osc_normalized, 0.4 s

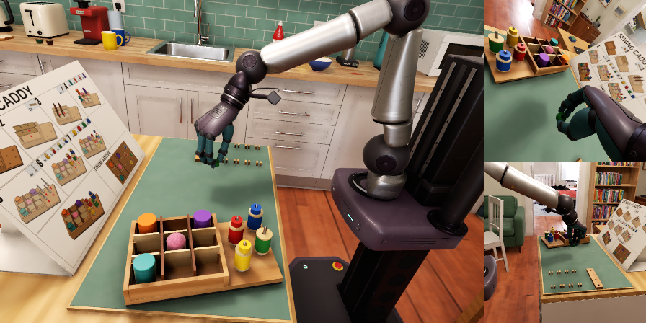R 523 25 944, 0 0 -100, 77 64 0, 13, tips 15 32 124, 24 60 125, 7 59 125, -10 43 56, -22 42 51. Base. Camera 551 626 1310, -13 -84 -52, -99 10 10

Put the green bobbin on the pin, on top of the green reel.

[-0.198, 0.537, 0.102, 0.007, 0.006, -0.034, 1.00, 0.001, 0.007, 0.001, 0.000, 0.000, 0.000, 0.000, 0.000, 0.000, 0.000, 0.000, 0.000, 0.000, 0.000, 0.000, 0.000, 0.000, 0.000]
